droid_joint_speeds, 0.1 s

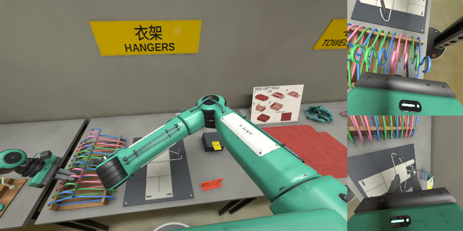R joints 82 -7 -104 109 43 -100 29, 440 152 219, 64 0 -77, 77 0 64, 30. L joints 58 90 -86 110 119 -56 -88, 408 428 155, 1 -57 -82, -100 0 -1, 8. Torso joints 754. Base. Camera 137 -5 743, 73 -8 -68, -11 -99 0

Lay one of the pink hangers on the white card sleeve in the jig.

[0.00, 0.00, 0.00, 0.00, 0.00, 0.00, 0.00, 0.73, 0.00, 0.00, 0.00, 0.00, 0.00, 0.00, 0.00, 1.00, 0.000, 0.000, 0.000, 0.00]
